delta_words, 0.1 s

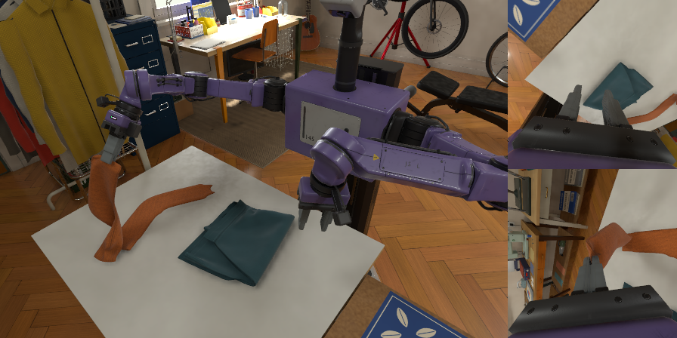R -410 464 684, -43 74 -52, 8 61 79, 3. L 106 534 494, -13 99 11, -99 -13 2, 40. Base. Camera 1567, -3 60 80, 100 5 0

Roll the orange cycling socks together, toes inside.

R right 7 down 1 away 21 tipaway 2 cw 5 tipright 1 close 3 L right 0 B500500500
